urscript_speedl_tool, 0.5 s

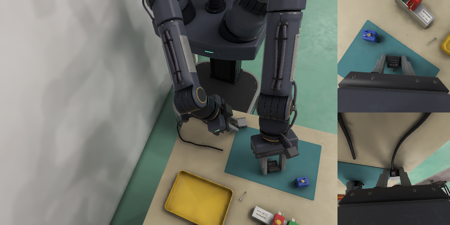R 72 779 382, 54 84 3, -6 0 100, 28. L 169 778 232, 5 91 -42, -99 0 -13, 40. Camera 1648, -15 86 49, 98 18 0

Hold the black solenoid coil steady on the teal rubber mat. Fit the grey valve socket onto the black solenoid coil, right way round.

speedl(in_tool([-0.006, 0.000, -0.009, 0.00, 0.00, 0.00]), a=5) # right
rq_move(255) # right
speedl(in_tool([0.000, 0.001, 0.000, 0.00, 0.00, 0.00]), a=5) # left
rq_move(254) # left
